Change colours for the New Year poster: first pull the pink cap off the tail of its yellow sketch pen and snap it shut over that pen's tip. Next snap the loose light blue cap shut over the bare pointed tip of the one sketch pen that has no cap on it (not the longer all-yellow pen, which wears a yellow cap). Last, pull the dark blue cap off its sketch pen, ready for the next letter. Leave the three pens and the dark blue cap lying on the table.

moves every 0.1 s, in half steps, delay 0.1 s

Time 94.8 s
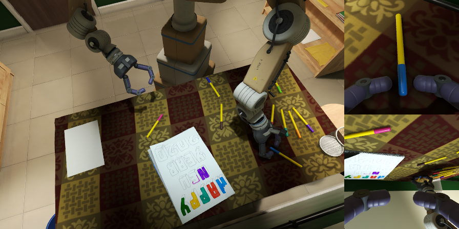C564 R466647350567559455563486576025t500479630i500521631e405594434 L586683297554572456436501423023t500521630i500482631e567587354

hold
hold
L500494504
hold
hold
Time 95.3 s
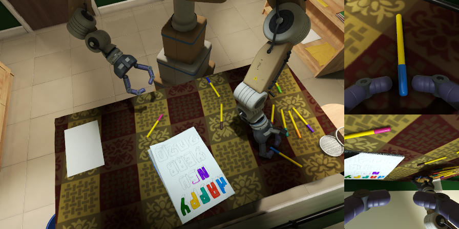C564 R466647350567559455563486576025t500479630i500521631e405594434 L586683297554572456436501423021t500519630i500482631e567587354

hold
hold
hold
hold
L498472506t500501500i500501499
L494448509t500499499i500504498
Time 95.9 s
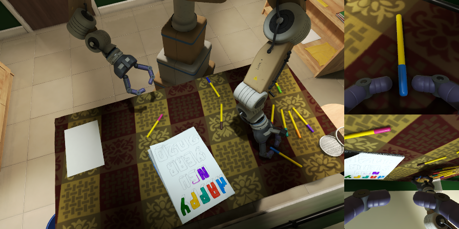C564 R466647350567559455563486576025t500479630i500521631e405594434 L586683297554572456436501423021t500519630i500482631e567587354

L492428510t500498501i500501500
L488422515t500499500i500503499
L480444529506502502500t500499501i500499501
L469476546513506505500
L456496569518510509500
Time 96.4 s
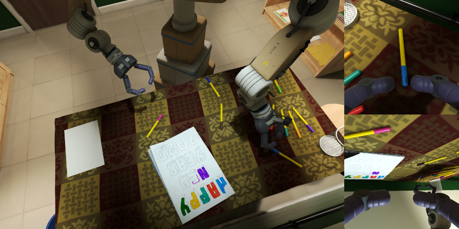C564 R466647350567559455563486576025t500479630i500521631e405594434 L581668302552574457434502425018t500518630i500484630e575575350

L442500587521512512500
L440498593523512513500
L437498596525514514500
L438500592523514513500e488486493
L438502592522514515500e481486493
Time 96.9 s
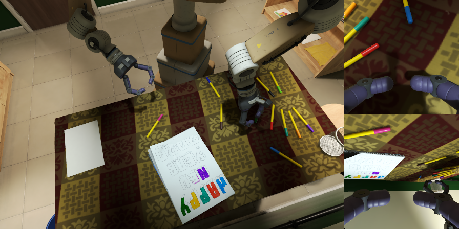C564 R466647350567559455563486576025t500479630i500521631e405594434 L565669325537587466425507435018t500518630i500483631e578572350

L438500594522516515500
L437500596522516515500
L439502594521516517500e478496496
L439502594521516517500e474494494
L438502594519516516500e476504495
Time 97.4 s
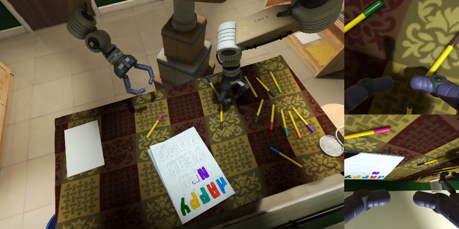C564 R466647350567559455563486576025t500479630i500521631e405594434 L548670350519596479415506448018t500518630i500483631e574571349

L438502592519516518500
L450500577516514515500
L462500558513512511500
L479498532506506507500
L493498512
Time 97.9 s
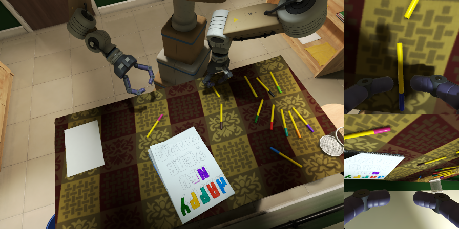C564 R466647350567559455563486576025t500479630i500521631e405594434 L535671369505599491408501460018t500518630i500483631e568574349

L499498504
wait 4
L499498502
hold
hold
hold
L502512501
